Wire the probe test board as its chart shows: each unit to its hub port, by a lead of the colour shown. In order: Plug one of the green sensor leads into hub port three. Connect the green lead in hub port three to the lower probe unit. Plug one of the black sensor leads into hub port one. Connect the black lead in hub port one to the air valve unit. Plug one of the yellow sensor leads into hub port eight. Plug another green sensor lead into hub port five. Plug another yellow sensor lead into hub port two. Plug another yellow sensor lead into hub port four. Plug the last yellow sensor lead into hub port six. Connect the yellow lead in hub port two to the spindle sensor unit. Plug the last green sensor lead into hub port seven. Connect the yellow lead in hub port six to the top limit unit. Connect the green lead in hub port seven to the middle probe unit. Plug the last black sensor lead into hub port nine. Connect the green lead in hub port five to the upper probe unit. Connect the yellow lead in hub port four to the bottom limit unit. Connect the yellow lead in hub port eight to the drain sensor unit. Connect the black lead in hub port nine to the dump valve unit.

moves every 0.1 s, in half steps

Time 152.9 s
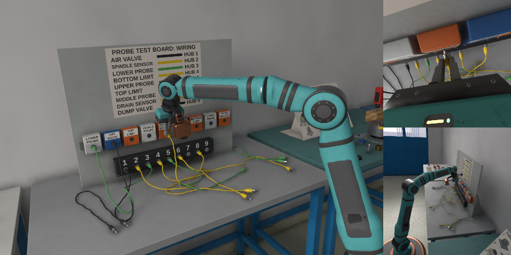C518 R470600548484593532589500545013

hold
R500496504
R503496499
R507496490
R513496482
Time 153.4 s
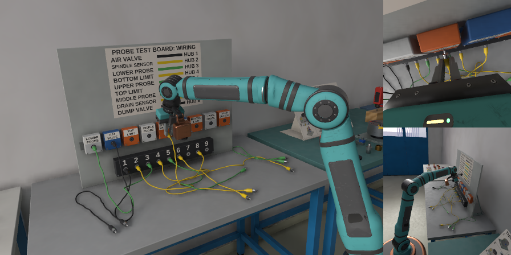C518 R470600548483593534589500545013

R517496473
R518496471
R515496478
hold
hold
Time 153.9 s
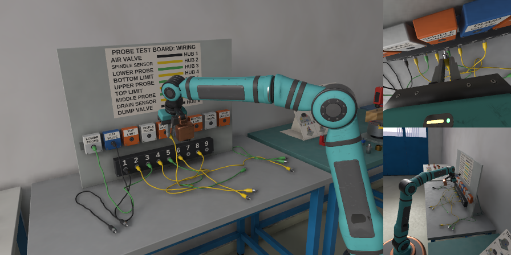C518 R472600543483593534589500545013

hold
hold
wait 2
R498498504
R495500511
R491502520
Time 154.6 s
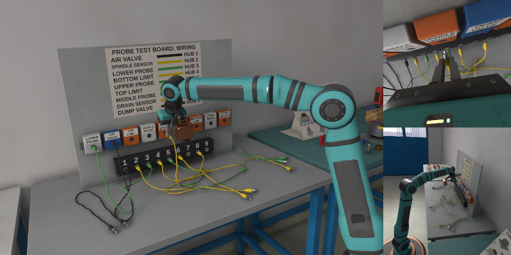C518 R472600544483593534589500545013

R488504525
R490502526
R491498524
R493496519
R496498514
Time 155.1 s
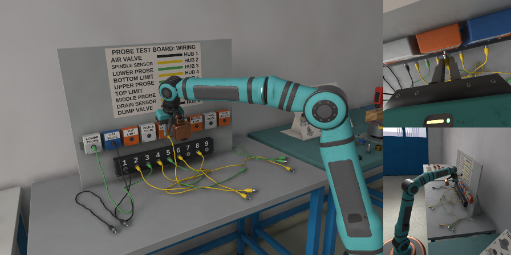C518 R470601548484593533589500545013

hold
R496496509501498503500
hold
hold
hold
R499496502
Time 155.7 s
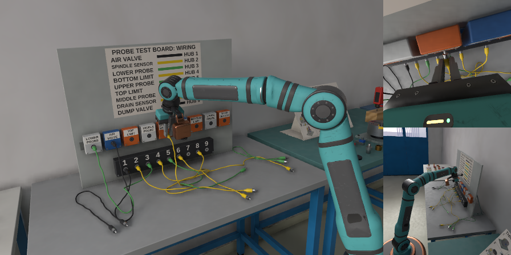C518 R469601548484593532589500545013

R504496497
R509496486
R513496477
R517494470
R516494472
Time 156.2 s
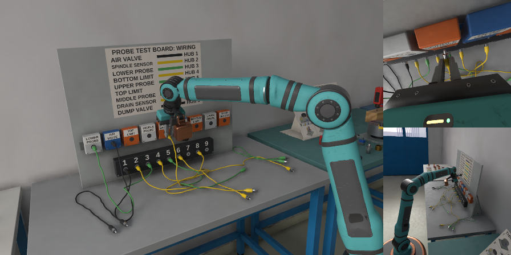C518 R471601546483593533589500546013

R514496480
hold
hold
hold
hold
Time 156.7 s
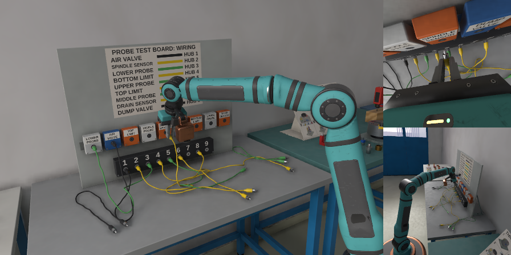C518 R472601543483593533589500546013

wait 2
R500498504
R497500510
R493502519
R491502524
R490500526
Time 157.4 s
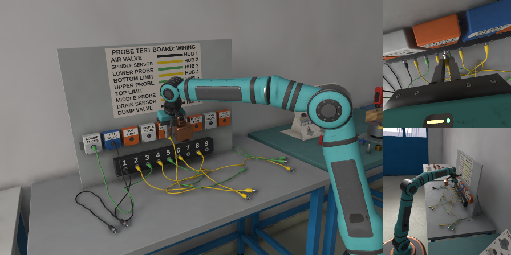C518 R471602546483593533589500546013

R491498522
R494496517
R495498511
hold
hold
